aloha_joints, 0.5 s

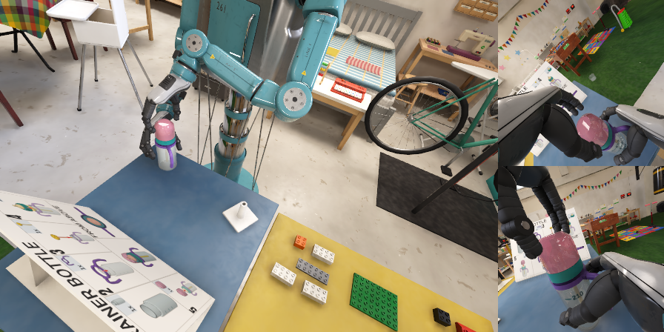R joints 7 6 -41 76 -8 -7 86, 429 64 69, 20 86 -48, 98 -20 4, 72, tips 15 2 125, 22 89 126, 5 89 126. L joints 39 22 -64 114 7 -94 66, 427 64 182, 3 2 -100, -100 -1 -3, 71, tips 16 -3 124, 22 -90 126, 4 -89 126. Torso joints 441. Base. Camera 742 554 613, -62 -35 -71, -64 75 19
[0.674, 0.383, -1.120, 1.982, 0.116, -1.633, 1.154, 0.74, 0.016, -0.003, 0.124, 0.022, -0.090, 0.126, 0.004, -0.089, 0.126, 0.123, 0.098, -0.716, 1.324, -0.142, -0.122, 1.505, 0.75, 0.015, 0.002, 0.125, 0.022, 0.089, 0.126, 0.005, 0.089, 0.126, 0.441, 0.000, 0.000, 0.000]

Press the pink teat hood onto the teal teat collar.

[0.765, 0.418, -1.021, 2.111, 0.253, -1.786, 1.102, 0.84, 0.016, 0.001, 0.124, 0.021, -0.095, 0.125, 0.004, -0.095, 0.125, 0.085, 0.261, -0.731, 1.468, -0.071, -0.131, 1.533, 0.90, 0.015, -0.004, 0.125, 0.021, 0.098, 0.126, 0.005, 0.097, 0.125, 0.441, 0.000, 0.000, 0.000]
